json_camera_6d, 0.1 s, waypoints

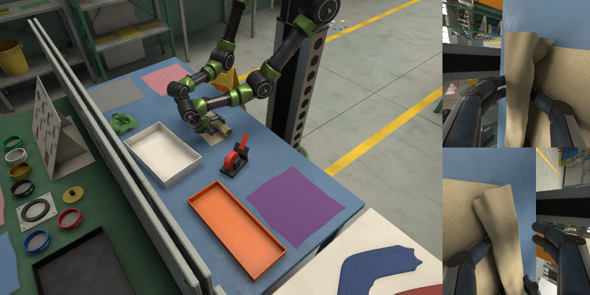R -76 -190 1439, 67 3 74, 44 -82 -36, 52, tips 0 -35 146, 12 34 147, -12 34 147. L -6 -112 1374, 74 -5 67, -34 83 44, 20, tips 0 17 145, 12 -20 147, -12 -20 147. Base. Camera 944, -3 -69 -72
{"right": {"position": [-0.076, -0.190, 1.439], "rotation": [-0.598, -0.565, 0.568, 0.438, -0.824, -0.359], "gripper": 0.052, "thumb": [0.000, -0.035, 0.146], "index": [0.012, 0.034, 0.147], "middle": [-0.012, 0.034, 0.147]}, "left": {"position": [-0.006, -0.112, 1.374], "rotation": [0.582, 0.555, -0.594, -0.342, 0.830, 0.440], "gripper": 0.020, "thumb": [0.000, 0.017, 0.145], "index": [0.012, -0.020, 0.147], "middle": [-0.012, -0.020, 0.147]}, "base": [0.000, 0.000, 0.000]}

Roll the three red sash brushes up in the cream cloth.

{"right": {"position": [-0.082, -0.187, 1.436], "rotation": [-0.598, -0.564, 0.570, 0.576, -0.796, -0.183], "gripper": 0.062, "thumb": [0.000, -0.040, 0.146], "index": [0.012, 0.039, 0.147], "middle": [-0.012, 0.039, 0.147]}, "left": {"position": [-0.004, -0.110, 1.376], "rotation": [0.581, 0.555, -0.595, -0.327, 0.829, 0.453], "gripper": 0.005, "thumb": [0.000, 0.009, 0.142], "index": [0.012, -0.010, 0.144], "middle": [-0.012, -0.011, 0.144]}, "base": [0.000, 0.000, 0.000]}
